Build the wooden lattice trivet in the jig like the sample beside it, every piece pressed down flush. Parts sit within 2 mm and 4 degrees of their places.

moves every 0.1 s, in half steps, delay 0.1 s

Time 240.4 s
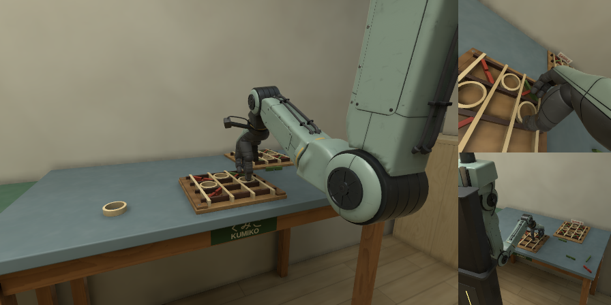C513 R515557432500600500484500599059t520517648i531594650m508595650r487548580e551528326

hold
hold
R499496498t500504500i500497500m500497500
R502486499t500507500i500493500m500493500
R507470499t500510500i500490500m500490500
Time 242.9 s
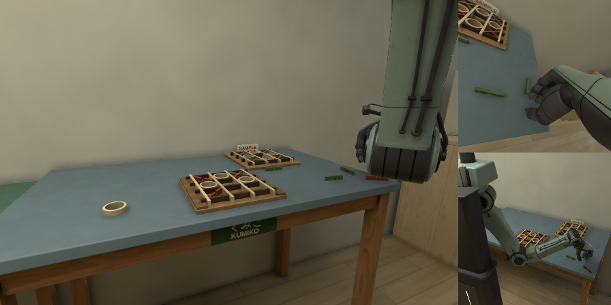C513 R625550445499600500512500599021t520536648i531576650m508576650r487548579e576521349

R548538505500504497500
R522534502
R506524501
R500512500
R497504500
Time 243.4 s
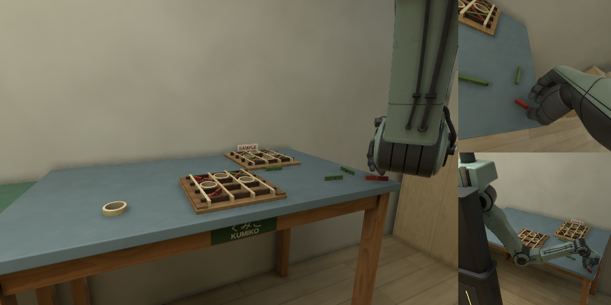C513 R634559446500600500514500599021t519536648i531576650m508576650r487548579e581519351

hold
hold
R498512501t500501500i500498500m500499500
R498524501t500504500i500495500m500496500
R500524500i500495500
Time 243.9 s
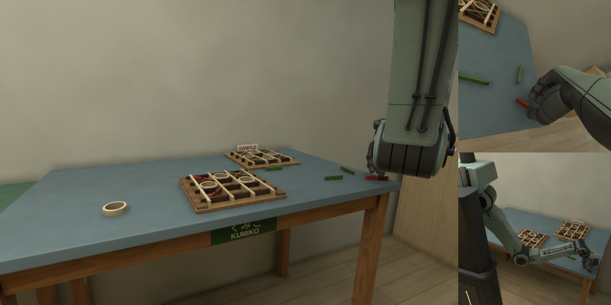C513 R634561446500600500514500599020t520536648i531575650m508576650r487548579e581519351

R500516500t500504500i500495500m500496500
R500508500t500504500i500495500m500496500
Ri500495500m500496500
R500500500t500504500i500494500m500495500
Rt500504500i500494500m500495500
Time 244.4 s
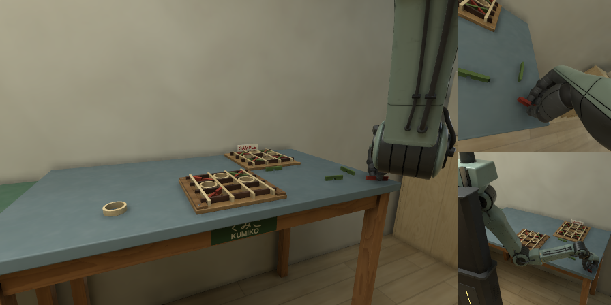C513 R634564446500600500514500599007t520542649i531567650m508569650r487548579e580520350

Rt500499500i500499499m500495500
Rt500503499i499497499m500500499
Rt501506498m500500499r499500497
hold
Rt501507498i499496498m500498499r500500496
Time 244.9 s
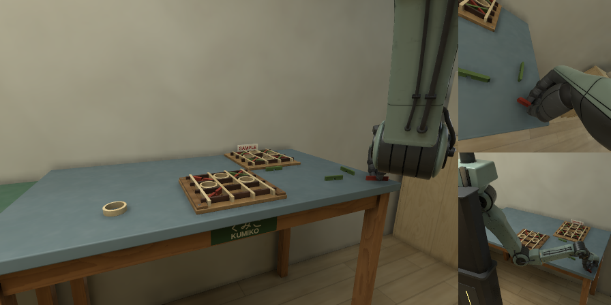C513 R634564446500600500514500599004t520543649i531565651m508567650r487548578e580520350

Rr500500497
Rt500506499r500500497
hold
Rt501505499i500496499r500501498
hold
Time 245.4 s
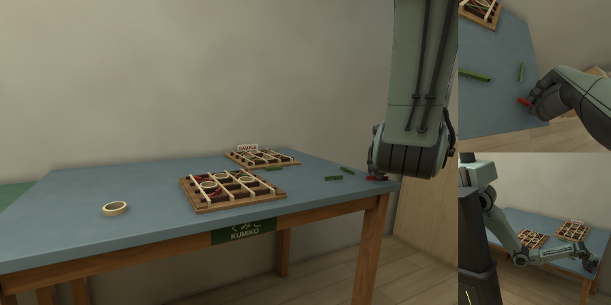C513 R634564446500600500514500599004t519543649i531565650m508567649r486548573e580520350

hold
R500490500r500501499
R499476498
R493462498
R483452495500502500500
R458450490498504501500
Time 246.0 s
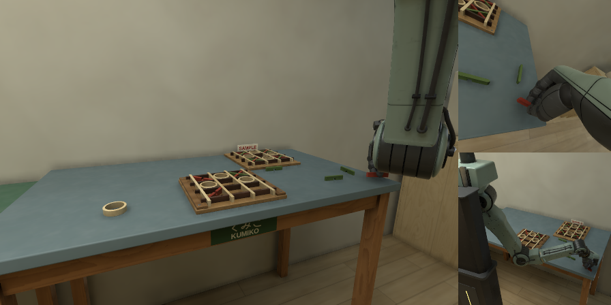C513 R634559446500600500514500599004t520543649i532564650m508567649r486550571e580520350

R432452483500506503500
R409464476500508503500
R395478472500508503500
R388490469500510503500
R385498469498510504500
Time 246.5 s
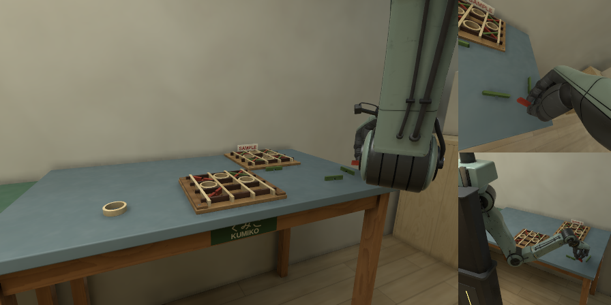C513 R614548440499600501520499598004t520543649i532564650m508567649r486550571e570524343

R385502469498510504500
R385502469500510503500
R385502469501510504500
R387500471499510506500
R389500471498508504500
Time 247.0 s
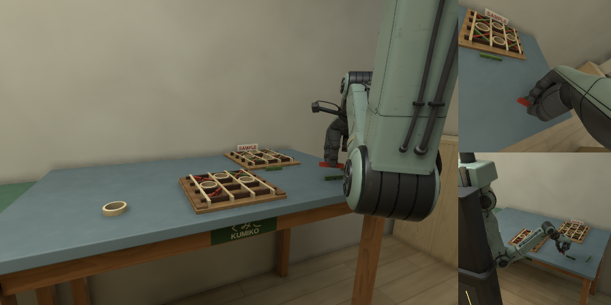C513 R583548431497600501530500595004t520543649i532564650m508567649r486550571e556528327

R392502471500508503500
R395502472501508504500
R399500473501508504500
R403500475500508503500
R405500474498508504500
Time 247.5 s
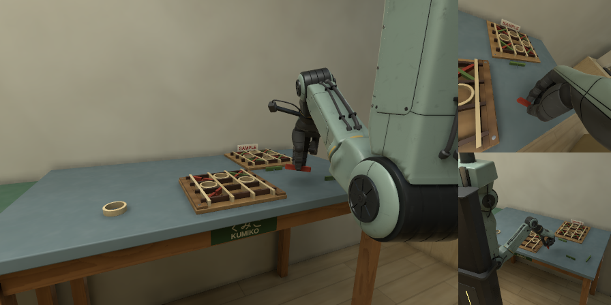C513 R553547423495600502538500592004t520543649i532564650m508567649r486550571e554528315

R405504474498508504500t502506499
R403510475500508503500
R410516477500506503500
R432524483500504503500
R458528490500504503500
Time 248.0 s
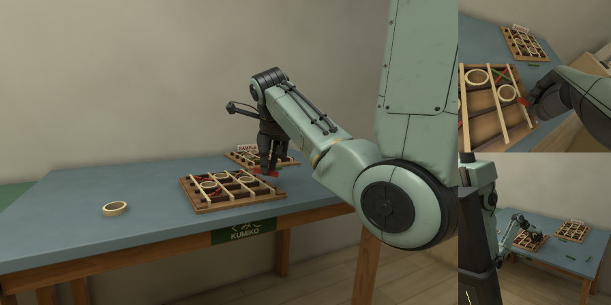C513 R527549415494600503545500589004t520543649i532565650m508567649r486550571e556528315

R481524495
R494518499
hold
hold
hold
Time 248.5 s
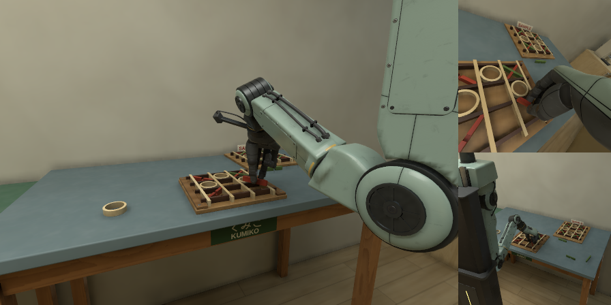C513 R522555414493600503547501588004t520543649i532565650m508567649r486550571e556528314

R502504499497498503500
R502508499
R501508502
R500508500
R504506499
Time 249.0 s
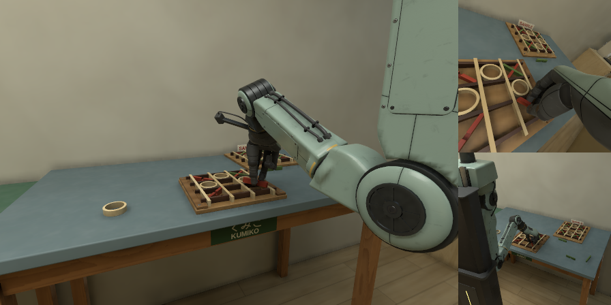C513 R522556414492600501546502589004t520543649i532565650m508567649r486550571e556528314

R507504497499500498500
R503504497496500495500
R498506501495500491500
R495510504495500491500
R494512502497500493500
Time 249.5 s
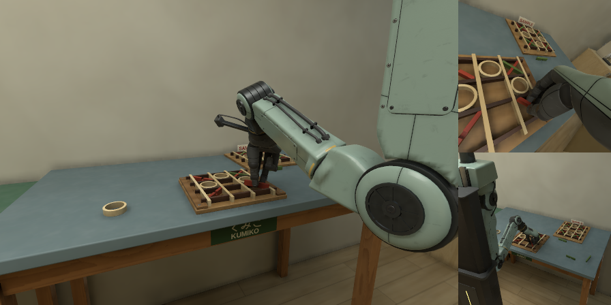C513 R523558413496600499546503589004t520543649i532565650m508567649r486550571e556528315

hold
hold
Rt501506498i498496499m500499500
hold
R500502500t500505499i499497499
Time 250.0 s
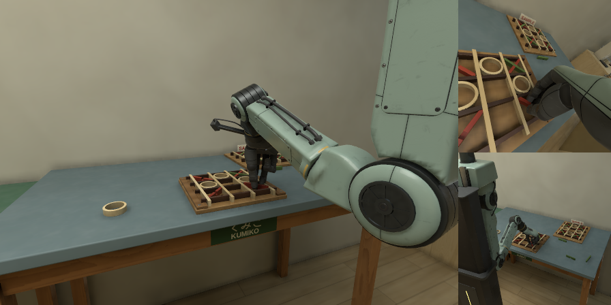C513 R522559413499600498547502588004t520543649i531565651m508567650r486550571e555528316

Rt500501500i500499500m500499500
R500502500t500499500i501500499m500500499
R500500500i501501500
Rt501499500m500501500
R500498500t501499500i500502500m500502500
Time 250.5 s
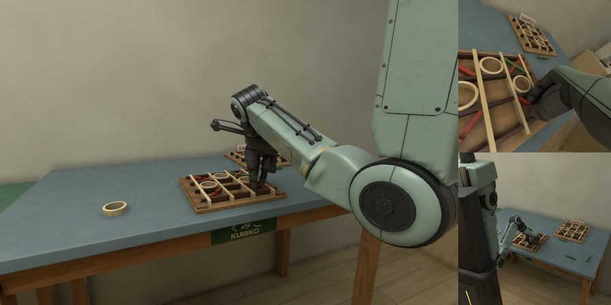C513 R522559413499600498547502588006t520542649i532566650m508568649r486550571e555528316

R500496500t500497500i500503500m500504500
Rt500495499i499507499m500506500r500499502
Rt499498500m500504501r500499505
Rr500499506
Rr500499505
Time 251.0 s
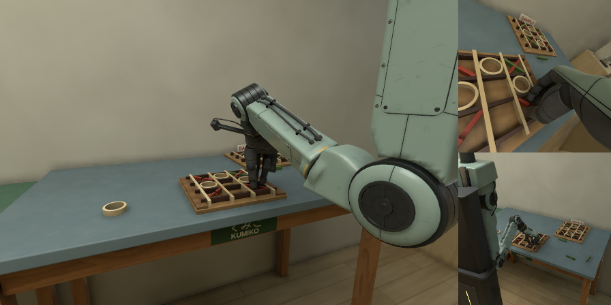C513 R522559413499600498546502589015t520538649i531572650m508572649r486549574e555528316

Rt500501500r500500503
R500494500502500499500r500500502
R500486500503500497500i500501501m500502501
R502486506
R506492513m500501500
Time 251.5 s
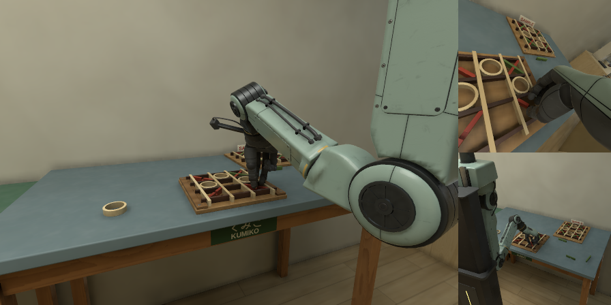C513 R522557413500600499547501589015t520539649i531574650m508573650r486549579e555528316

R509498518
R509502518m500499499
R506508511
R503512503
hold
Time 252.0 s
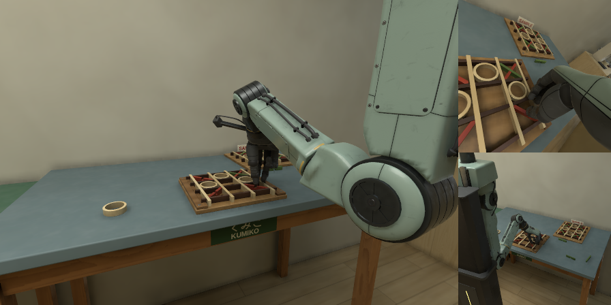C513 R524557417500600499547501589015t520539649i531574651m508573650r486549579e554528318

hold
R499506498500500500500
Rt500499499i500501499m500501500
R500498497t500497499i500504499m500503500
R502486499t500497500i500505500
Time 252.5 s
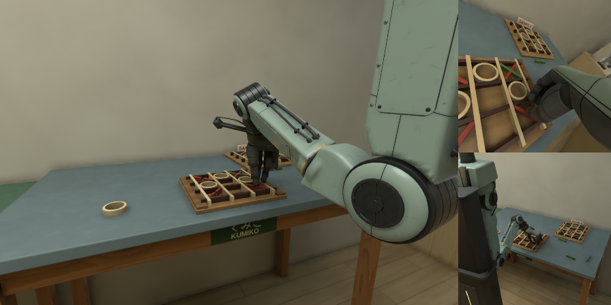C513 R524557418500600500547500589015t520539649i531573650m508573650r486549579e554528318

R505472503500502500500i500503500
R515462509500504500500
R539464520500510500500i500499500
R563470534500516500500
R586482544499522498500
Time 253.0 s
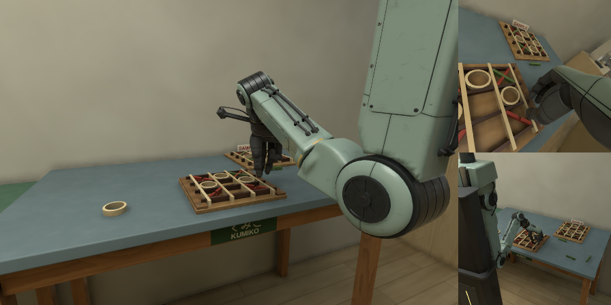C513 R528550420500600500550500587021t519536649i531577649m508576650r486549579e552528321

R601492552499526498500
R608498557502530499500
R608500557502530499500
R608500554500528497500
R609500556500528497500
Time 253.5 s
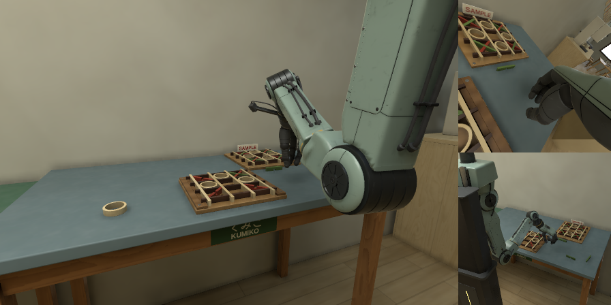C513 R555548434499600500570501572021t519536649i531576650m508576650r486549579e551527333

R609500556502528499500
R609500556502530499500
R608500557500530497500
R609500559500528497500
R610500558502528496500
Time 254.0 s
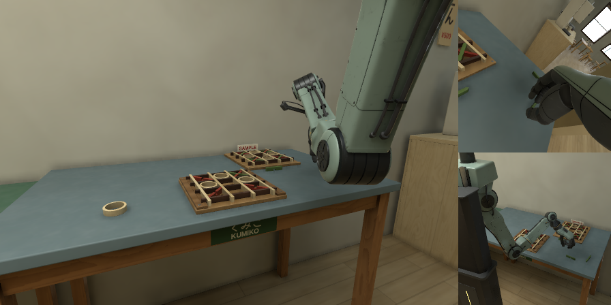C513 R585548450499600499586502551021t519536649i531576650m508576650r486549579e556523352

R606504556502528496500
R601514552502528499500
R591526550502524499500
R568534537502518499500
R544538523503512497500
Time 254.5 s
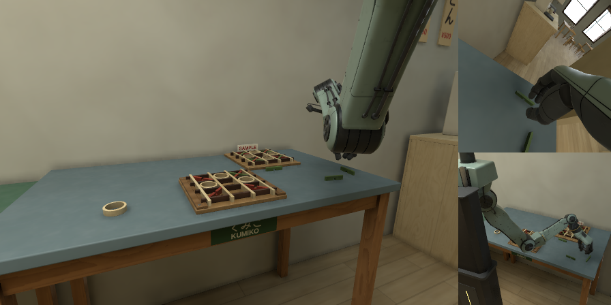C513 R613551465499600499596501527021t519536649i531576650m508576650r486549579e566513371

R522532511502506496500
R504524505
R497512503502500499500
hold
hold
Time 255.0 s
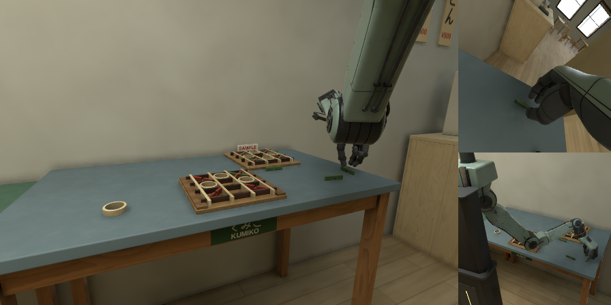C513 R619558468500600500598500522021t519536649i531576650m508576650r486549579e569510375

R500514500t500502500m500499500
R497526500t500506500i500496500m500495500
R499526498
R500516500t500505500i500496500m500495500
R500508500t500505500i500496500m500495500
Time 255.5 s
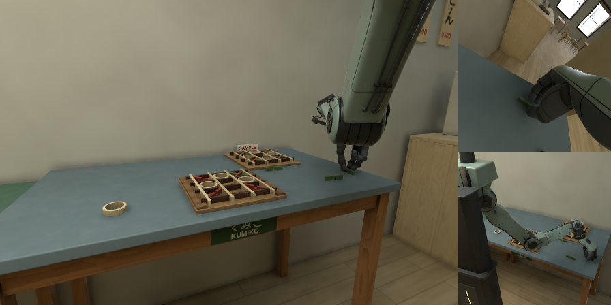C513 R619562468500600500598500522013t520540649i531573650m508572650r486549579e568510375

Rt500505500i500496500m500495500
Rt500505500i500496500m500495500
Rt500500499i500498500m499500500
Rt500505498m499498499r500500499
Rt500507497r500500496
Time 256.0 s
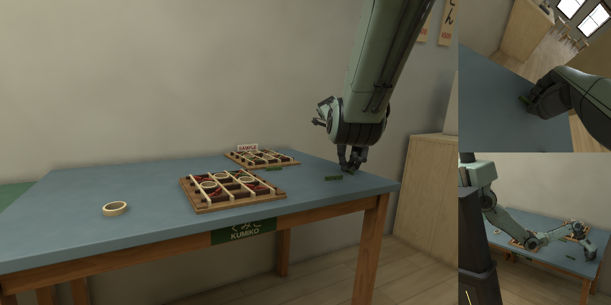C513 R619563468500600500598500522005t520544649i531569650m508567650r486549579e568510374

Rt500507498
Rt501505499i499498499m500497499r500500496
Rr500500497
R500490500r500501497
R499478498
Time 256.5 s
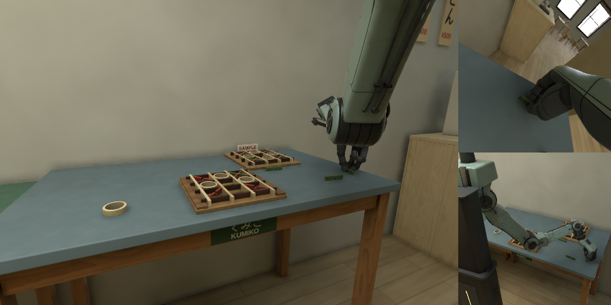C513 R619563468500600500598500522004t520545649i530569650m508568650r486549574e568510374

R493462495500498500500
R482452491500496500500
R461446480500492500500t500505498r500501499
R438448468502486499500
R415460458502482499500
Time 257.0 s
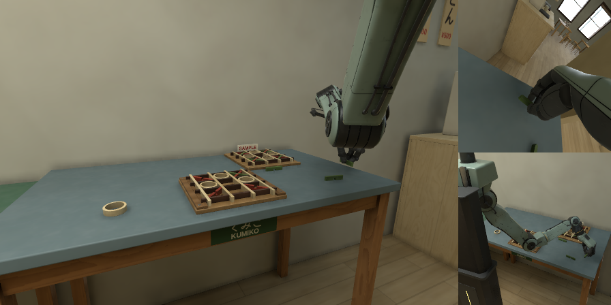C513 R615553466500600501597500525004t520545649i530569650m508568650r486550572e567512372

R401474451502478499500
R395488446502476499500
R392498446500476500500
R392502446500478500500
R392504446500476500500
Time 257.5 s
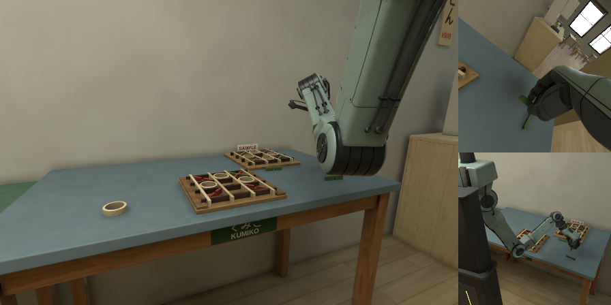C513 R589546452502600504590497544004t520545648i530569650m508567650r486551572e556522354

R392502446500476500500
R394502444501476502500
R395502446501476502500
R392502446501476502500
R392502446503476500500
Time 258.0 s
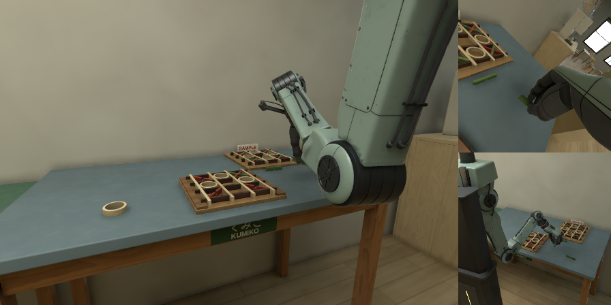C513 R560546437502600506578495563004t520545648i530569650m508567650r486551572e551527335

R393502447501476502500
R392502446501476502500
R392502446501476502500
R392502446501476502500
R393502447501476502500
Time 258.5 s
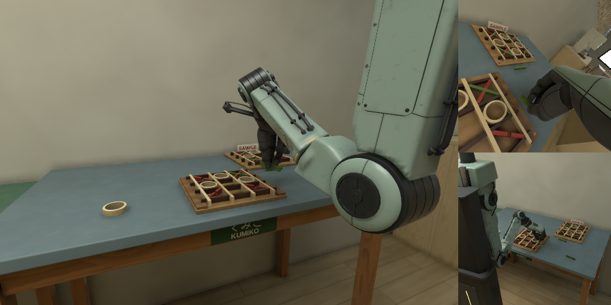C513 R531546422501600509562492578004t520545648i530569650m508567650r486551572e552528322

R393502447501476502500
R393502447501476502500
R397510449500476503500
R408518453500478503500
R431526465500484503500t500504499m500496498
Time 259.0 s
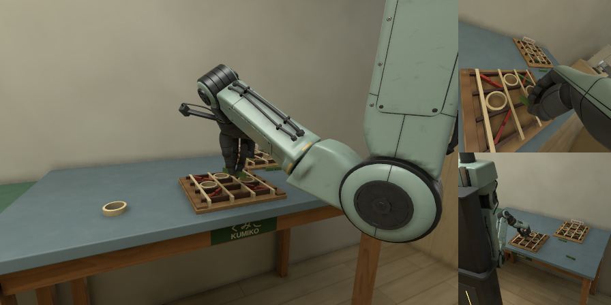C513 R502547407499599511543490590004t520545648i530569650m508568650r486551571e553528319

R454532478500490503500
R476530489
R492522496
hold
hold
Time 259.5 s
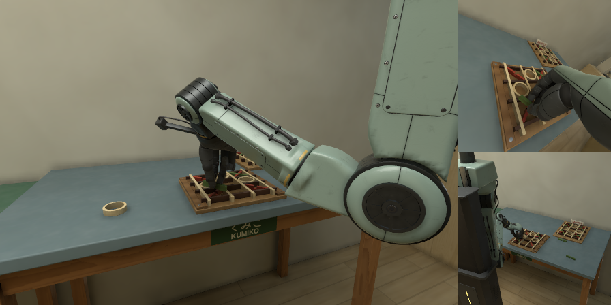C513 R491554401497599511536490593004t520545648i530569650m508567650r486551571e553528319

hold
R500504503495494504500
R501506504492490506500
R501506502
R502506499498498501500
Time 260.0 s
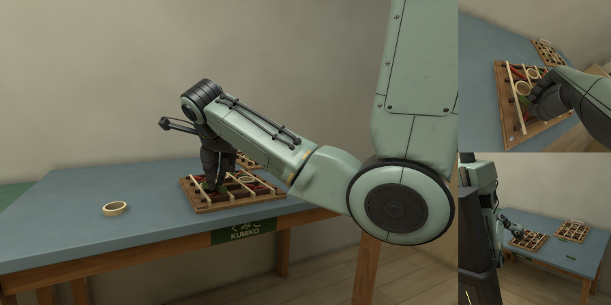C513 R491555401494600508533494594004t520545648i530569650m508567650r486551571e554528318

R503506497
R507504497
R504504499499500496500
R498504501495500491500
R494504502495500491500
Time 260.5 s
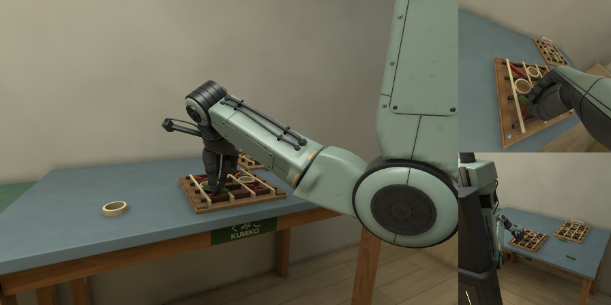C513 R492557401495600507532495595004t520545648i530569650m508567650r486551571e555528318

R494504502497500493500
hold
hold
hold
hold
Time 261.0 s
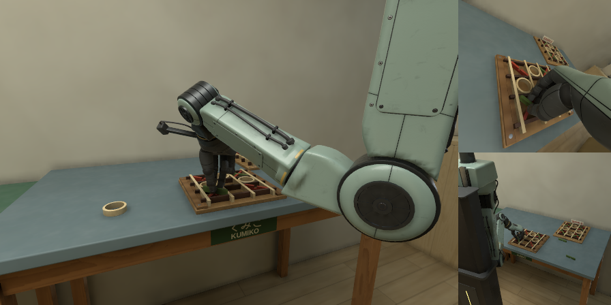C513 R492557401500600504531496595004t520545648i530569650m508567650r486551571e552528320

hold
R500502500t500503499m500498499
Rt500501500i500499500m500499500
Rt500499500i500501500m500501500
R500500500
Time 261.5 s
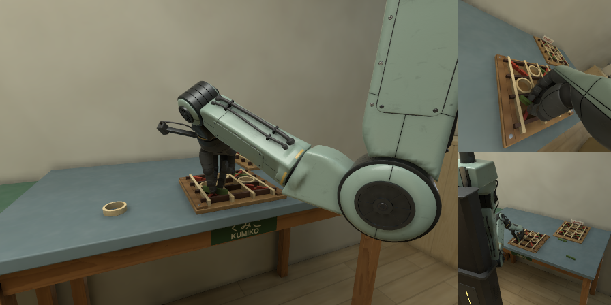C513 R492557401500600504531496595005t520545648i530569650m508567650r486551571e552528320

Rt500498500i500501500m500501500
R498498501i500501500m500501500
Rt500496500i500504500m500503500
Rt500496500m500505500r500500501
Rr500499504
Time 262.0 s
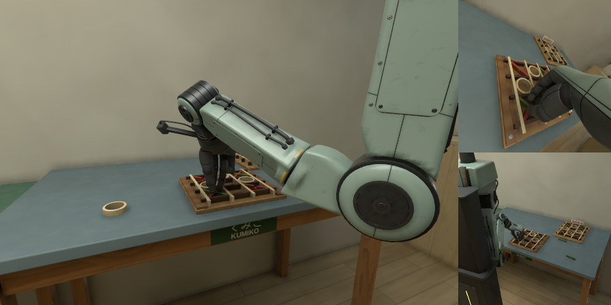C513 R491557401500600504531496595009t520542648i530572650m508570650r486551571e551528320

Rt500498500m500503500r500499506
R501500502r500499505
R503496507496500501500r500499504
R507494515491500502500
R509496521
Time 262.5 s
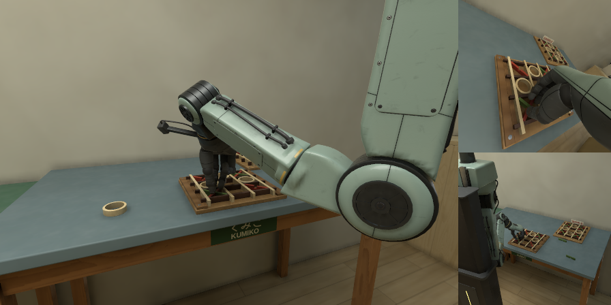C513 R492557402500600503531497595016t519539648i530574650m508574650r486549578e551528321

R509502521
R506508513
R503510503
R500508500
hold
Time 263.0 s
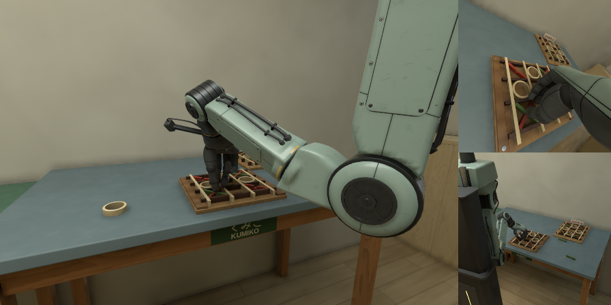C513 R493557406499600500531500595016t519539648i530574650m508574650r486549579e550528322

hold
R500498500t500495501i501504500m500505500
R499488498t500490501i501509500m500509500r500500501
R493474498t500487500i500510500m500511500
R483466495t500489500i500510500m500510500
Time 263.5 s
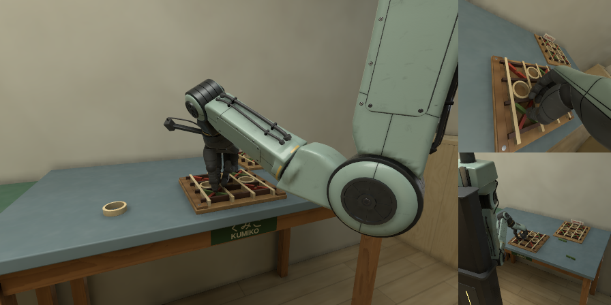C513 R493556406499600500531500595025t519534649i531578650m508579650r486549579e549528322

R459470487t500490500i500510500m500510500
R431478478499498498500t500490500i500511500m500510500
R406488473t500489500i500511500m500511500
R390494468500498500500
R386498466
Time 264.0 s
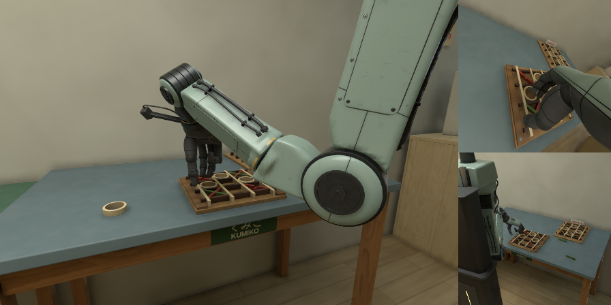C513 R479550401500600500531500595059t519517649i531595650m508595650r486549580e540527328

R384500465498496501500m500501500
R384500465
R384502465
R388510467498498501500
R399520471
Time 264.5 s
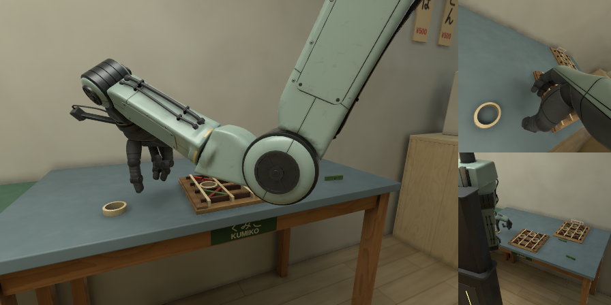C513 R447550391501600500529499596067t519513649i531599650m508599650r486549580e518521332

R426528478500498503500
R453532486500498503500
R477530493
R493522501
R501512502
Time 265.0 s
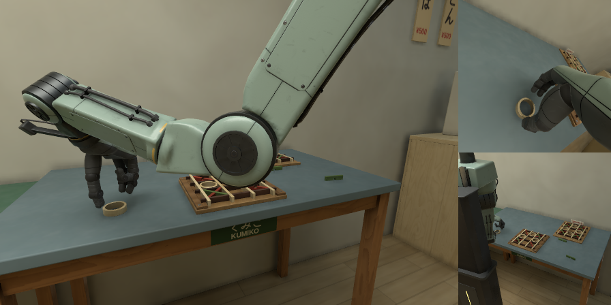C513 R429557385500600500528500596067t519513649i531599650m508599650r486549580e506516332

hold
R500500500
hold
R500502500t500502500i500498500m500498500
R500512500t500505500i500495500m500495500
R501522502m500495500
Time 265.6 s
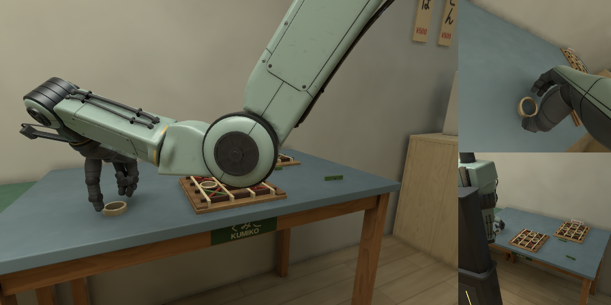C513 R429559385500600500528500596067t519513649i531599650m508599650r486549580e506516332

R501522502t500504500i500495500m500495500
R500518500t500504500i500495500m500495500
R500510500t500504500i500495500m500495500
Rt500504500i500495500m500495500
Rt500504500i500495500m500495500
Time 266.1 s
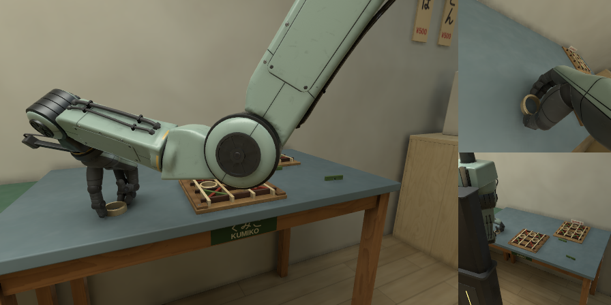C513 R429564385500600500528500596052t519520649i531590650m508591650r486549580e507516331

Rt500500499i499500500m500499500
Rt500505499i499499499m500499499r500500498
Rt500506499m500499499r500500496
Ri500497500
Rm500497500r500500496
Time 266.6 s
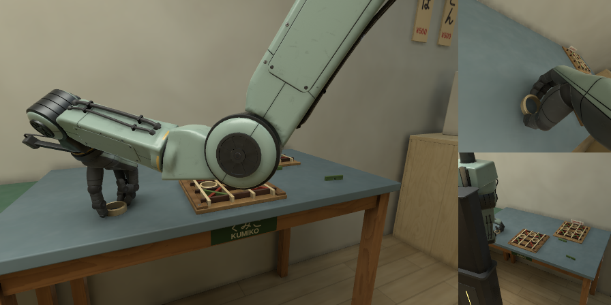C513 R429564385500600500528500596049t519521648i530589649m508589650r486549577e507516331

R500498500r500500497
R500490500r500500497
R502478499r500501497
R507464502
R517454505
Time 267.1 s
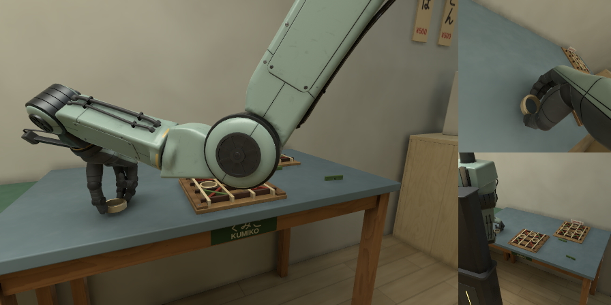C513 R429560385500600500528500596049t519521648i531589650m508588650r486549572e507516331

R543452512
R569456519501500502500
R593470526
R609484530501500502500
R618496531501500502500
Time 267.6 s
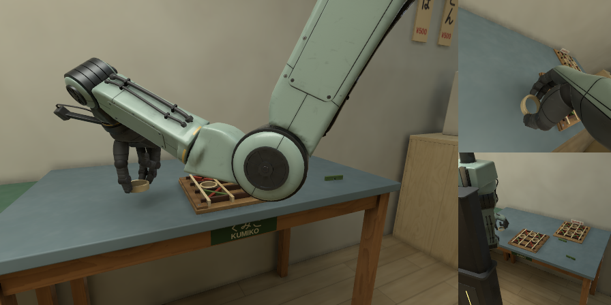C513 R446549390498600501527500596049t519521649i531589650m508588650r486550572e517520331

R620500532501500502500
R620500532501502502500
R618500531503502503500
R616502533
R615502531503500500500
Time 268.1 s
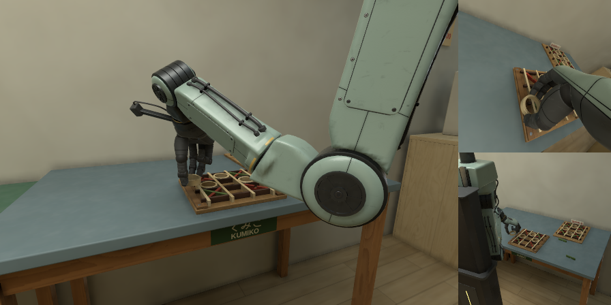C513 R479549399494600501528500596049t519521648i531588650m508588650r486550572e541527326

R611506529503500500500
R601510527503500500500
R576518521503500500500
R548522512
R523522507
